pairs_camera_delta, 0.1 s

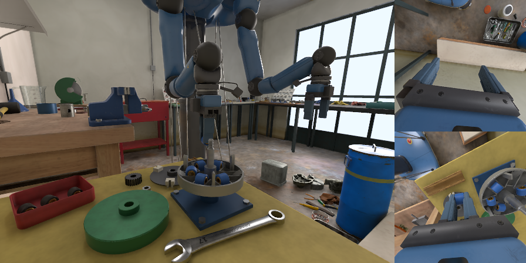R 27 18 535, -1 98 21, 30 20 -93, 19. L 477 -63 734, 0 98 20, 88 -9 47, 94. Base. Camera 248, 1 -98 -20

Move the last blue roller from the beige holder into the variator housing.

R: position x=+16 y=-11 z=-48 rotation rx=-0.5 ry=+5.4 rz=+0.9 grip=-19 | L: position x=+0 y=+0 z=+0 | base forward=+0 left=+0 turn_left=+0.0
